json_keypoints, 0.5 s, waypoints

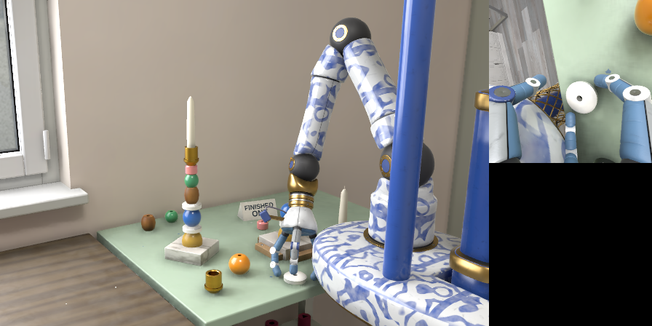R 220 162 29, -37 38 -85, 59 -61 -53, 81, tips 0 -49 146, 42 24 146, -42 24 147. Base. Camera -719 966 613, 79 -55 -26, -57 -82 1
{"arm": {"points": [264.3, 117.2, 131.0, 190.3, 193.1, 55.4, 250.2, 131.7, 2.5], "thumb": [0.0, -48.7, 146.4], "index": [41.9, 23.8, 146.4], "middle": [-41.8, 24.1, 146.9]}, "base": [0.0, 0.0, 0.000]}

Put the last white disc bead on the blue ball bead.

{"arm": {"points": [263.4, 118.2, 126.8, 193.9, 189.6, 47.1, 245.5, 136.9, 1.9], "thumb": [0.0, -48.9, 146.4], "index": [30.8, 17.3, 146.5], "middle": [-30.2, 17.3, 146.8]}, "base": [-0.1, 0.0, 0.000]}
